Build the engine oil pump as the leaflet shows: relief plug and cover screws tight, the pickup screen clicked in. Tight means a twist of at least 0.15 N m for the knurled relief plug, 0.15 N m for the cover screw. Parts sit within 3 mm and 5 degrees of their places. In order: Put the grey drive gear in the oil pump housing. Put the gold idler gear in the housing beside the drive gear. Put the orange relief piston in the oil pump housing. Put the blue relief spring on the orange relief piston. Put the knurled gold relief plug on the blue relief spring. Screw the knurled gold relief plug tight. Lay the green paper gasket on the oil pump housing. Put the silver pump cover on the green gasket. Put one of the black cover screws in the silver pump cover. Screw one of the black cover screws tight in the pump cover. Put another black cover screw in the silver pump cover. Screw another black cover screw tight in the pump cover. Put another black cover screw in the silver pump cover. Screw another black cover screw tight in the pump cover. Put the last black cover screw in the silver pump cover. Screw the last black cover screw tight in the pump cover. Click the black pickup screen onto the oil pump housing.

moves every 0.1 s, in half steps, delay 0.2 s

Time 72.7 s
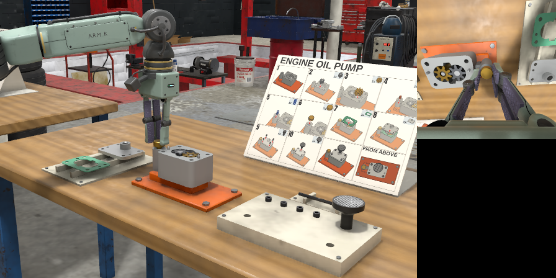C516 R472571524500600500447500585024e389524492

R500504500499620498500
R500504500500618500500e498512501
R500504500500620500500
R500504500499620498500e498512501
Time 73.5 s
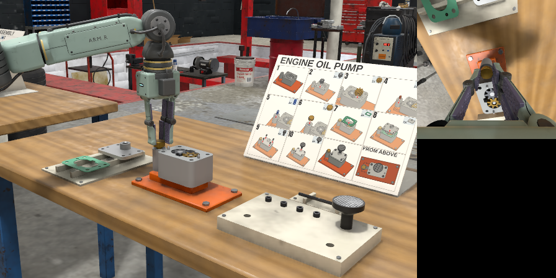C516 R472571524500600500592500539024e389529493

R500504500499618498500
R500504500500618497500e498510501
R500504500500620497500
R500506500499612498500e501508502
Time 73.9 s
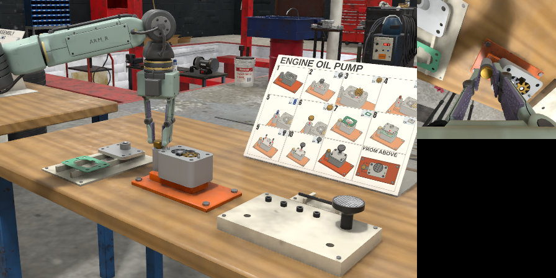C516 R472571524500600500590500457024e390530493

R500504500499572498500
hold
hold
hold
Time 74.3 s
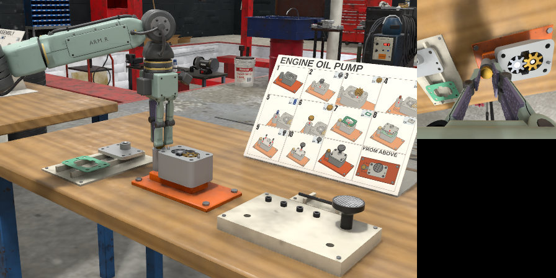C516 R472571524500600501556500417024e390531493

R500500500500500500500
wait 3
R500502500500454500510e500496500
R500504500500404500508e493470495
R500504500500384500500e493466495
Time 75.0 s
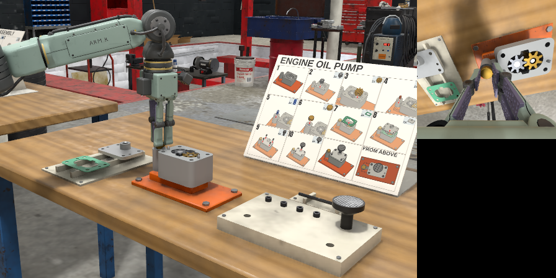C516 R472571524500600501566501425026e390531493

R498500501500382500500e497478497
R500500500499384498500
R500500500499382498500e499488498
R500500500498382501500
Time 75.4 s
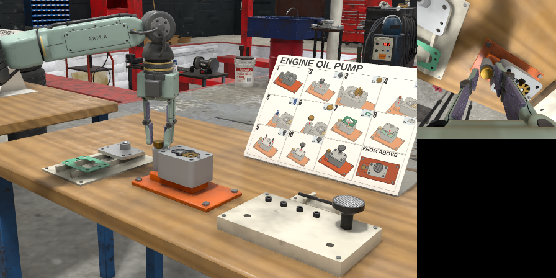C516 R472572524500600500600500500032e389526492

R500498500498382501500e500484497
R500500500500382500500
R500500500500380500500e500482497
R500500500498380501500
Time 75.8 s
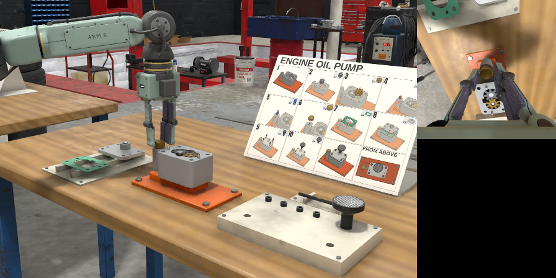C516 R472572524500600500564500576032e388523492

R500498500498382501500e502482496
R500500500500382500500
R500500500501380502500e498480494
R500500500498380501500
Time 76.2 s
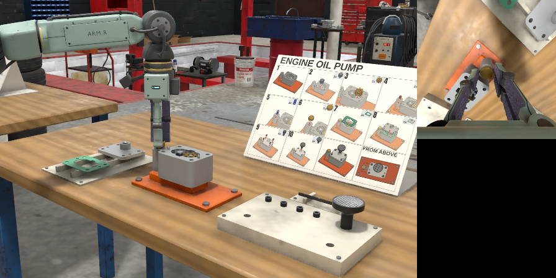C516 R472572524500600500483500599032e388519491

R502498499498384501500
R500500500500382500500
R500500500500380500500
R500500500500382500500e501480494
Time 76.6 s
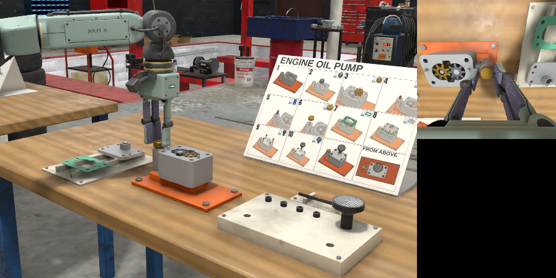C516 R472572524500600500414500550032e389517490

R501500502500384500500
R501498502500380500500e502476493
R498500501498380501500
R498500501498382501500
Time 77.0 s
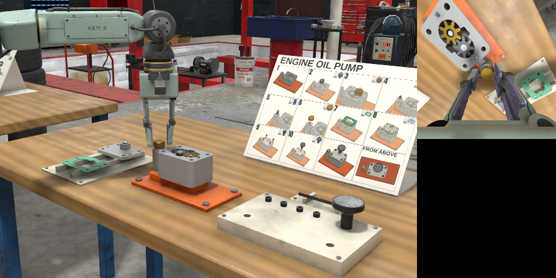C516 R472572524500600500406500466032e389513489

R500500500500382500500
R500498500500384500500
R500500500500390500500e504478492
R500500500500430500500
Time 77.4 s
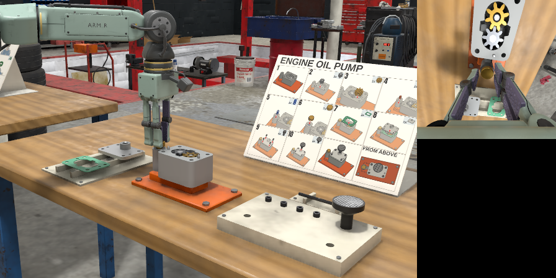C516 R472571524500600500465500406032e389510488

hold
R499500498500496500500
hold
hold
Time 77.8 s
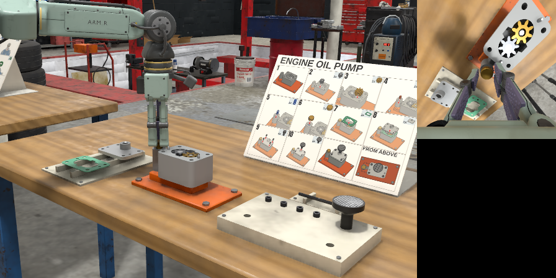C516 R472572524500600500496500400032e390508487

R500500500500548500486
R500500500500596500500e499522508
R501502502500616500500
R500500500500618500500e498522507
R501500502500618500500
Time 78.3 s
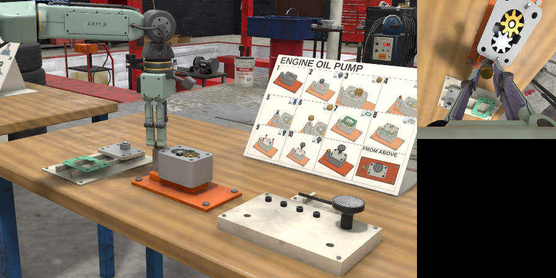C516 R472572524500600500453500412025e389511488

R501500502502616499500e498520507
R500500500500620497500
R500500500499616498490e495518504
R500500500500618500500
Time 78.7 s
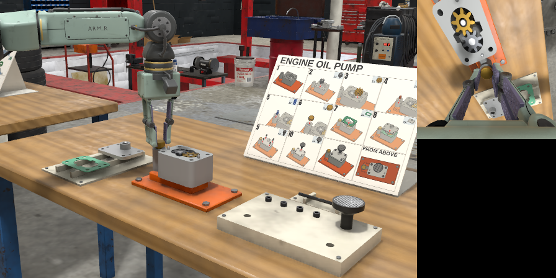C516 R472572524500600500402500479024e389516490

R500500500502620499500e498516504
R500500500500618497500
R500500500500618497500e501514504
R500500500499618498500
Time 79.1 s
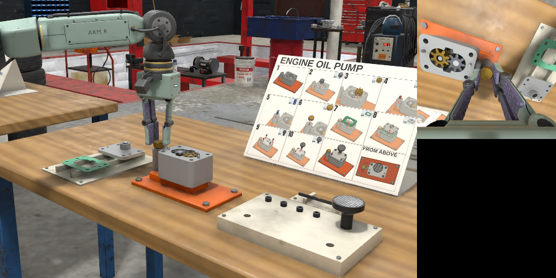C516 R472572524500600500421500561024e389520491

R500500500499618498500e500514503
R500500500499618498500
R500500500499618498500e500514503
R500500500499618498500
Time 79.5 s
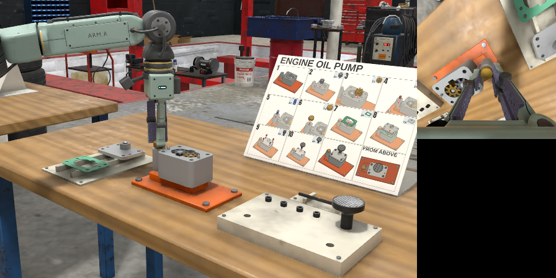C516 R472572524500600500494500600024e389523492

R500500500499620498500e498512501
R500500500499618498500
R500500500499618498500e501510502
R500500500499620498500
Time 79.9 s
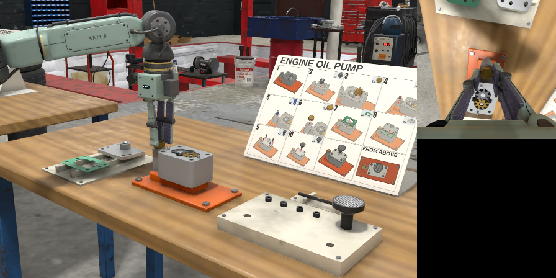C516 R472572524500600500572500570024e389526492

R500500500499618498500e501508502
R500500500500616497500
R500500500500616497500e498508501
R500502500499618498500
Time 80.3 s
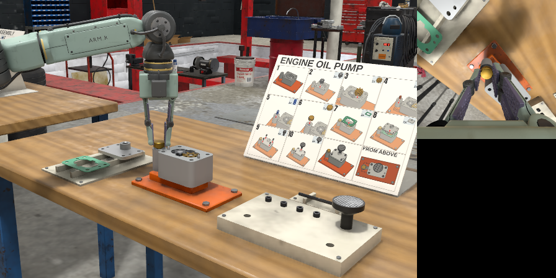C516 R472572524500600500600500490024e389528492

R500502500499612498500e497506500
R500500500499570498500
R500500500499526498500
hold
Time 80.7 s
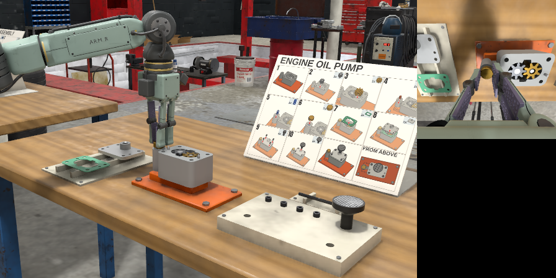C516 R472572524499600500562501421024e390529493

hold
R500500500499452498510
R500500500499404498508e497496500
R500500500500384500500
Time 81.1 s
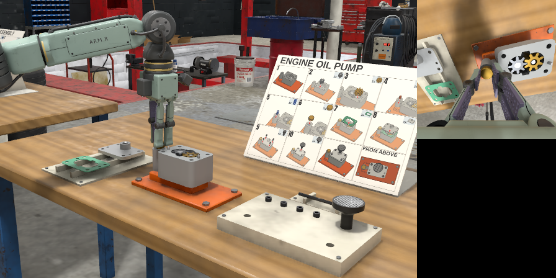C516 R472572524500600500561501421024e389529493

R500500500500382500500e499488498
R500502500500380500500
R500500500498382501500e502490499
R500500500498384501500
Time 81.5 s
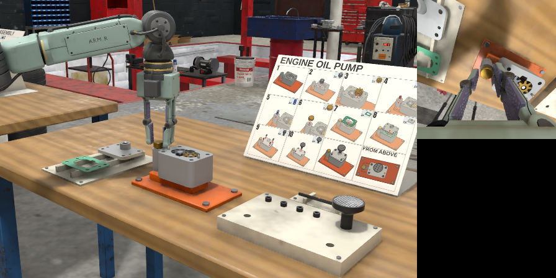C516 R472572524500600501600500493032e389527492

R500498500500384500500e499488498
R500500500500384500500
R500500500500382500500e497484497
R500500500500380500500
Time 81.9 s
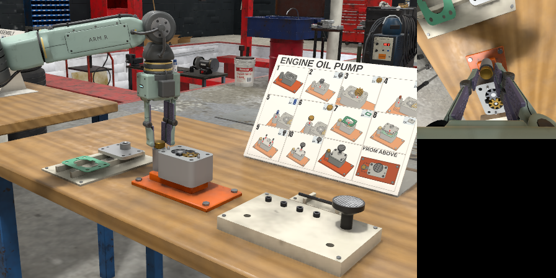C516 R472572524500600500571500571032e389525492

R500498500500384500500e500482497
R500500500498382501500
R500500500498380501500e503484497
R500500500500380500500
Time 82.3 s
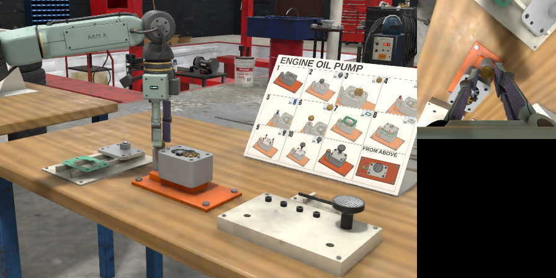C516 R472572524500600500492500600032e389522491

R500498500500382500500e499482496
R500500500500384500500
R501500502500384500500e502482496
R500500500498382501500
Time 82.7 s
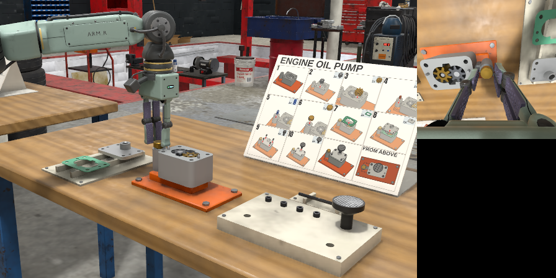C516 R472572524500600500419500558032e388519491

R500498500498380501500e503478495
R500500500500382500500
R500500500500384500500e501478494
R498500501500382500500
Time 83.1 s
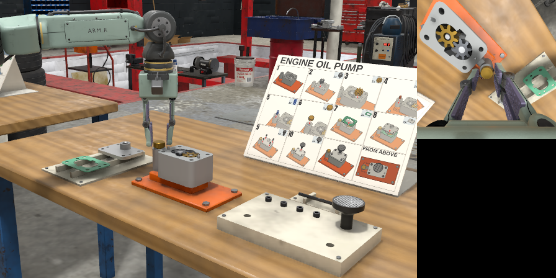C516 R472572524500600500403500475032e389515490

R498498501500380500500e505474493
R500500500500380500500
R500500500500392500500e504476492
R500500500498432501500
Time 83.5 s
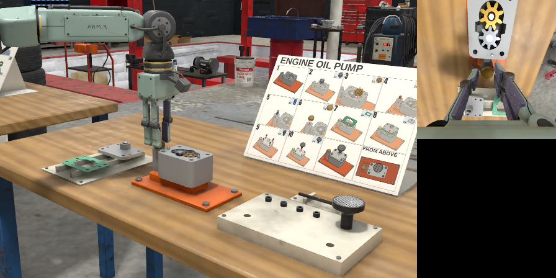C516 R472572524500600500456500410032e389510488

R500498500500476500500
R500500500500496500500
hold
R500500500500508500486
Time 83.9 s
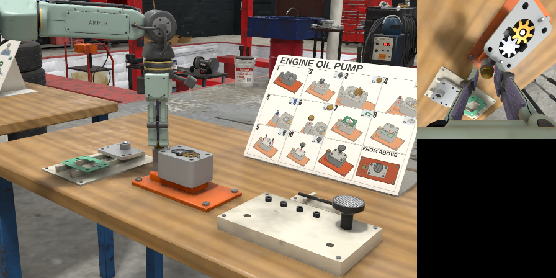C516 R472572524500600500496500400032e390508487

R500500500500548500500
R500500500500592500500e495520507
R500502500500614500500
R500502503502618499500e495522507
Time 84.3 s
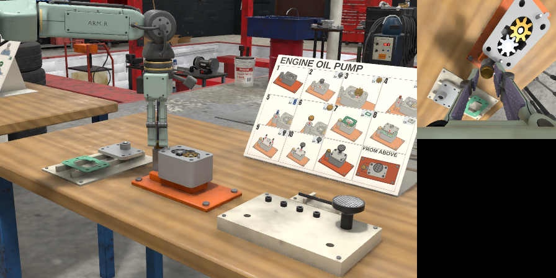C516 R472572524500600500474500404026e389510488

R500502503500618497500
R500502503502620499500e497520505
R501502502502620499490
R501502502502618499500e498516504
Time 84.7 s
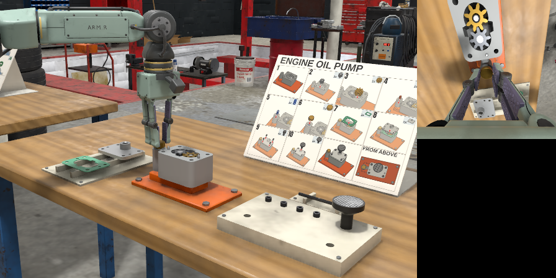C516 R472572523500600500410500457024e389515490

R501502502502616499500
R501502502500616497500e495518504
R501502502500618497500
R501502502500618497500e498518504
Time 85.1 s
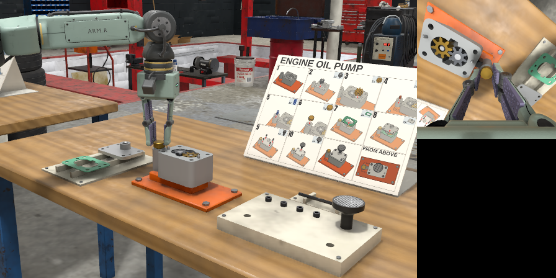C516 R472572523499600500409499541024e389519491

R501502502499620498500
R501502502499620498500e500516503
R501502502499618498500
R501502502499618498500e500514503
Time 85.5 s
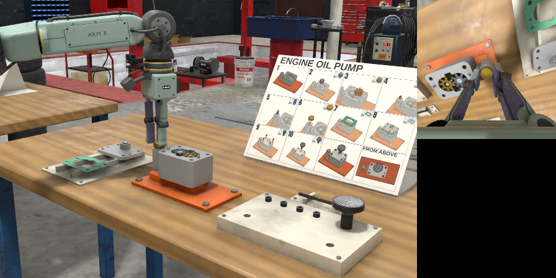C516 R472572524499600500472499596024e389523491

R500502500499618498500
R500502500499618498500e503512503
R500502500499618498500
R500502500499618498500e501508502
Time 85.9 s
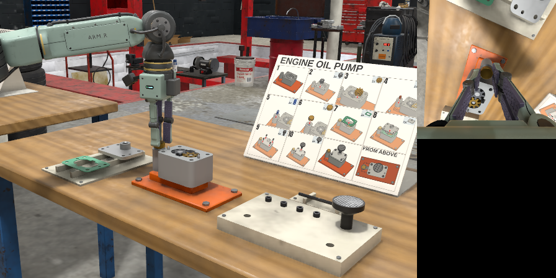C516 R472572524500600500555500584024e389525492

R500502500499618498500
R500502500500618500500e501510502
R500502500500620500500
R500502500500620497500e498508501
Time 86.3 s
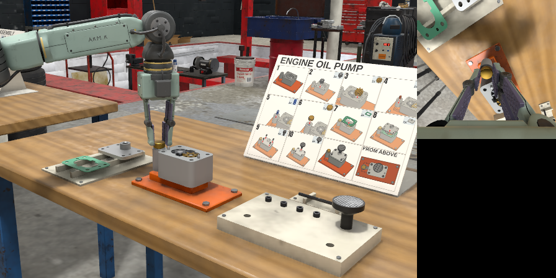C516 R472572524500600500599500513024e389528492

R500502500500620497500
R500502500499612498500e497506500
R500502500499570498500
hold
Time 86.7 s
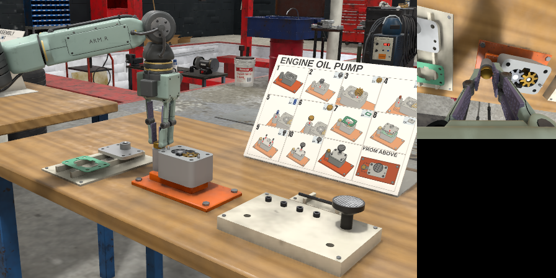C516 R472572524500600500574500433024e390529493

R498502501500504500500
hold
R498502501500492500510
R498502501500452500507
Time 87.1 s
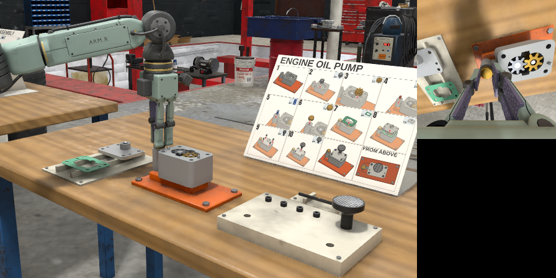C516 R472572524500600500558500418024e389529493

R500500500500406500500e496494498
R500498500500386500500
R500498500498384501500e499492498
R500500500498382501500e502488499
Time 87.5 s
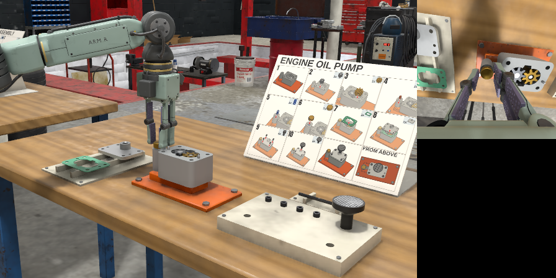C516 R472572524500600501592500461031e389529493

R502500499500384500500
R500500497500382500500e496490498
R500500500500382500500
R500500500500382500500e502486499
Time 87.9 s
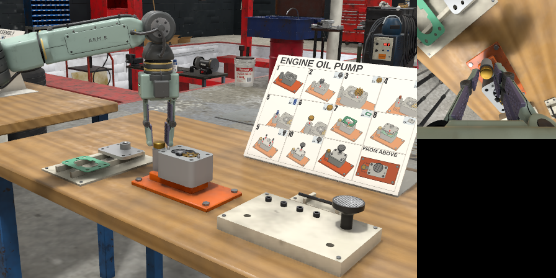C516 R472572524500600500589500545031e389527492

R500500500498380501500
R500500500498382501500e500486497
R500500500500382500500
R500500500500384500500e497484497
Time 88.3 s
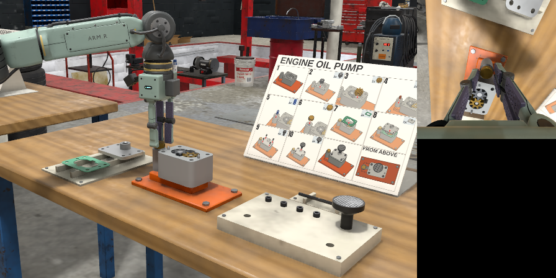C516 R472572524500600500523500597031e389524492

R500500500500382500500
R500500500498384501500e503484497
R501500502498382501500
R501498502500380500500e503484497
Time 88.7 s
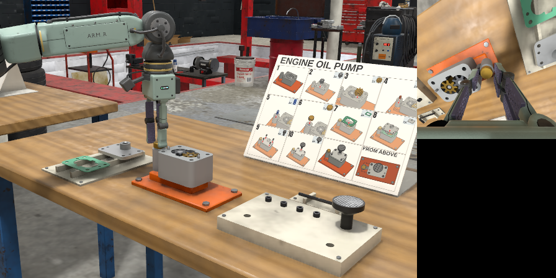C516 R472572524500600500442500581031e388521491

R500500500500380500500e499480496
R500500500500382500500
R500500500500384500500e501480494
R500500500498382501500
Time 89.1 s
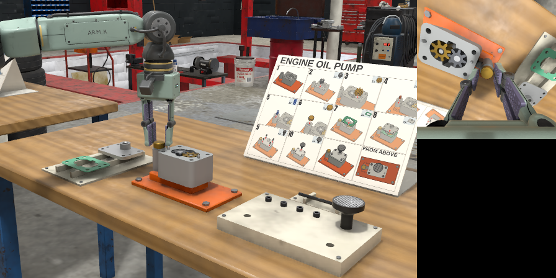C516 R472572524500600500400500508031e389518490

R498498501498382501500e502476493
R498498501500380500500
R500500500500382500500
R500502500500380500500e502478493
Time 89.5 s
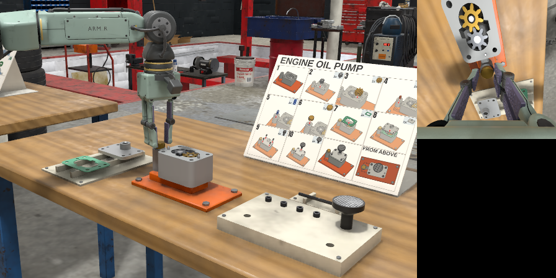C516 R472572524500600500429500430031e389513489

R500500500498392501500
R500498500500428500500
hold
R498500501500496500500
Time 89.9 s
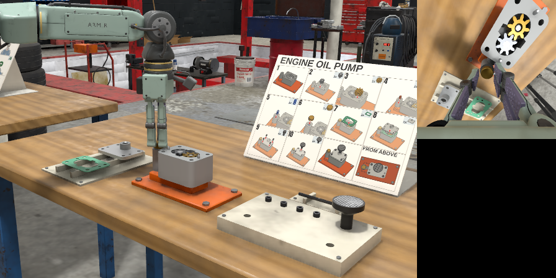C516 R472572524500600500494500400031e389510488

hold
R500500500500508500486
R502500499500548500500e501504502
R502500499500592500500
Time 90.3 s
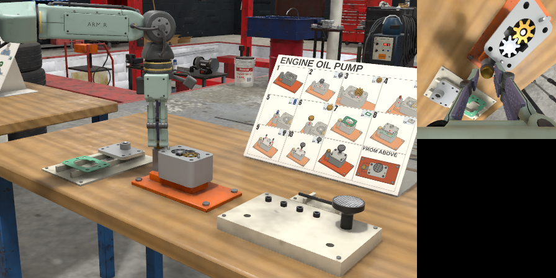C516 R472572524500600500494500400031e389510488

R500500500502612499500e499522508
R500500500502616499500
R498500501502618499500e498520507
R500500503500618500490
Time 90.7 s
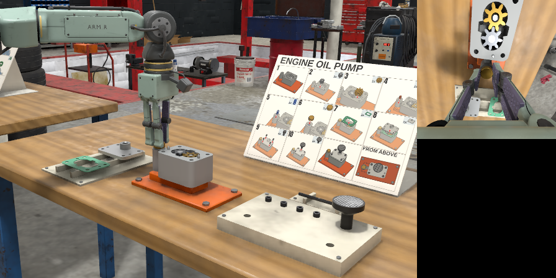C516 R472572524500600500427500431024e389514489

R500500503500616500500e501516504
R501502502500618497500
R501502502500616497500e498518504
R501502502502620499500
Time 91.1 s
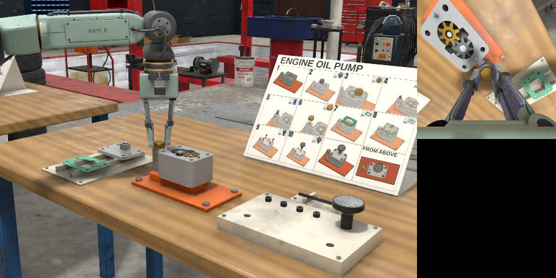C516 R472572523500600500400500510024e389518490

R501502502500616497500e498518504
R501502502500618497500
R501502502500620497500e497514503
R501502502500618497500
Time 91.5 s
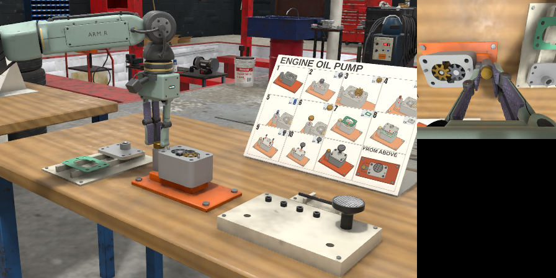C516 R472572523499600500444500583024e389522491

R501502502500618497500e500512503
R501502502499618498500
R501502502499618498500e498512501
R501502502499618498500
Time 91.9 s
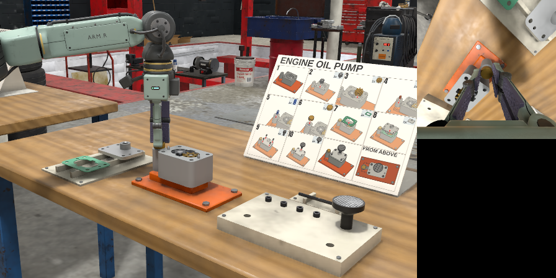C516 R472572524500600500526500596024e389525492

R501502502502618499500e503512503
R500502500502616499500
R500502500499618498500e501508502
R500502500499618498500
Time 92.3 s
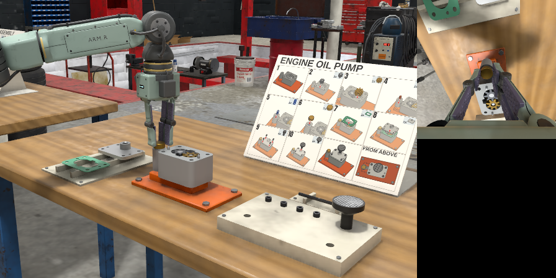C516 R472572524500600500590500543024e389527492

R500502500500618497500e498508501
R500502500500618497500
R500502500500618497500e498508501
R500502500499612498500
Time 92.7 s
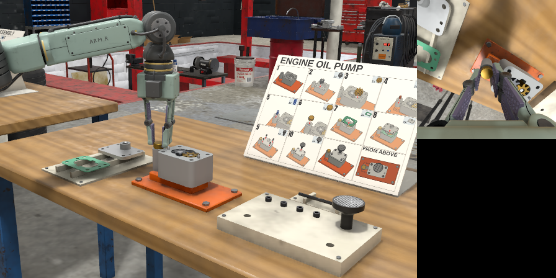C516 R472572524499600500591501459024e389529493

R500502500499570498500
R500500500499528498500
hold
hold
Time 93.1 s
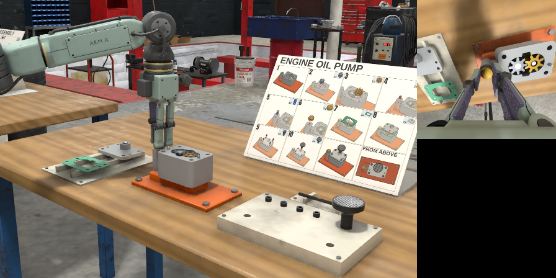C516 R472572524499600501558501418024e390530493

R500500500499452498510e493494498
R498500501499402498508
R500500500500382500500e496492498
R500500500500380500500
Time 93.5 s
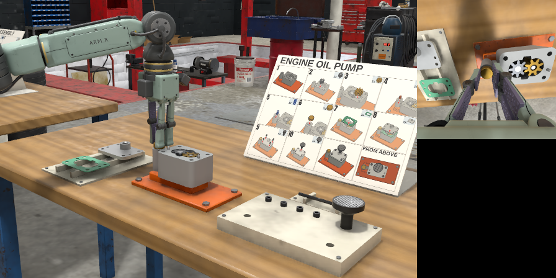C516 R472572524500600500581500441029e389529493

R500500500500382500500e499490498
R500500500498382501500
R500500500498380501500e497486497
R502500499500382500500
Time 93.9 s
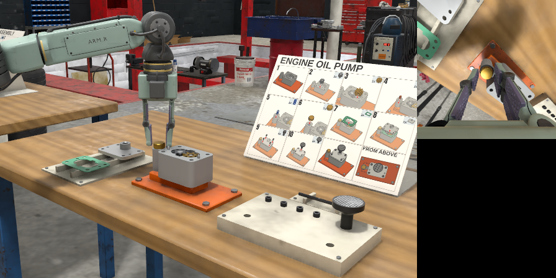C516 R472572524500600500597500525032e389528492

R500500500500382500500e499488498
R500500500500384500500
R500500500500382500500e497484497
R502500499500382500500
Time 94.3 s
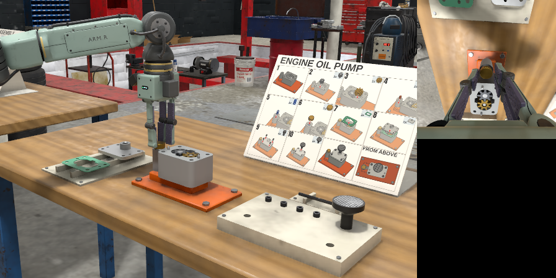C516 R472572524500600500544500590032e389525492

R500500500498382501500e500486497
R500500500498382501500
R500500500500380500500e497486497
R500500500500380500500
